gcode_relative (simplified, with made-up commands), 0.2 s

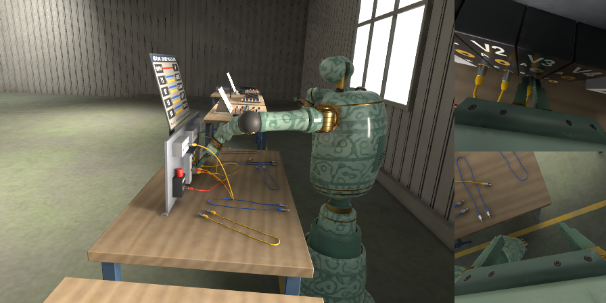R 387 -324 1068, 38 15 -91, 38 -93 1, 110. L 597 381 937, 50 29 -82, 51 -86 0, 13. Base. Camera -351 1580 1429, 53 -81 -27, -83 -56 4

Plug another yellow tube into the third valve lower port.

T2 G91 G1 X0.0 Y0.0 Z0.0 A-0.1 B0.0 C0.4 S24.7
